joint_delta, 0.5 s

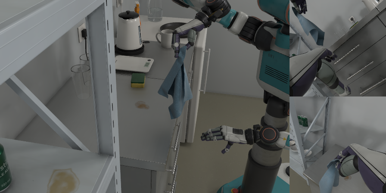R joints 127 45 -93 123 70 -91 121, 516 -107 1172, 35 29 -89, 80 -60 11, 0, tips 16 55 115, 24 63 123, 4 47 118, -13 53 120, -28 55 107. L joints 11 44 -54 126 -14 -23 45, 384 -9 778, 43 -43 -80, -56 56 -61, 93, tips 15 10 122, 21 -103 119, 4 -105 123, -13 -106 119, -28 -102 98. Torso joints 353. Camera 1181 702 1635, -46 -72 -52, -85 53 1

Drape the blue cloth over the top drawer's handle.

R487488507644507455777500t505522483i495473489m500499499r500501500l500500500 L500500500501500499500500t500500500m499500500
